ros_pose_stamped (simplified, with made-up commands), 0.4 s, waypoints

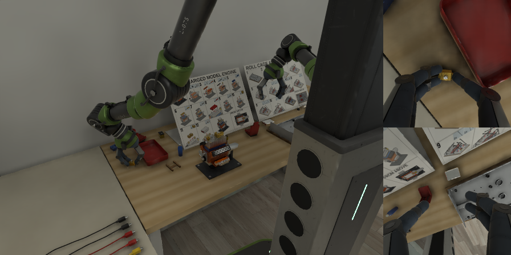R 444 -266 957, 0 0 -100, -24 -97 0, 65, tips 0 -42 145, 12 40 146, -12 40 146. L 457 407 798, 12 -7 -99, -48 -87 1, 17, tips 0 17 144, 12 -17 146, -12 -17 146. Base. Camera -402 515 1421, 79 -35 -50, -42 -91 -3
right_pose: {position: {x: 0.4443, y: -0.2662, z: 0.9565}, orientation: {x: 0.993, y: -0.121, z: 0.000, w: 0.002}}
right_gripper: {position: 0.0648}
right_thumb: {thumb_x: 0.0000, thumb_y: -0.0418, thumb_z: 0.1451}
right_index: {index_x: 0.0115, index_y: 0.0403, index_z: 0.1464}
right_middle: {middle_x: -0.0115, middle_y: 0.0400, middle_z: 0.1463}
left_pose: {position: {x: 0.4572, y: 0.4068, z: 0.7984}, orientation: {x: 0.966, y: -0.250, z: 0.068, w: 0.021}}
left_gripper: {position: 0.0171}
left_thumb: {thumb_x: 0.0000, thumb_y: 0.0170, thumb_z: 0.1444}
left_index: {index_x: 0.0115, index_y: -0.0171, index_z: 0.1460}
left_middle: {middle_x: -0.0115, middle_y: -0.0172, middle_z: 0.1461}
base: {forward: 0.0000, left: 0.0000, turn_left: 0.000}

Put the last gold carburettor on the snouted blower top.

right_pose: {position: {x: 0.4518, y: -0.2739, z: 0.9329}, orientation: {x: 0.995, y: -0.100, z: -0.001, w: 0.003}}
right_gripper: {position: 0.0654}
right_thumb: {thumb_x: 0.0000, thumb_y: -0.0420, thumb_z: 0.1451}
right_index: {index_x: 0.0115, index_y: 0.0407, index_z: 0.1464}
right_middle: {middle_x: -0.0115, middle_y: 0.0403, middle_z: 0.1463}
left_pose: {position: {x: 0.4683, y: 0.3952, z: 0.8359}, orientation: {x: 0.948, y: -0.304, z: 0.093, w: 0.005}}
left_gripper: {position: 0.0023}
left_thumb: {thumb_x: 0.0000, thumb_y: 0.0070, thumb_z: 0.1402}
left_index: {index_x: 0.0115, index_y: -0.0083, index_z: 0.1431}
left_middle: {middle_x: -0.0115, middle_y: -0.0076, middle_z: 0.1431}
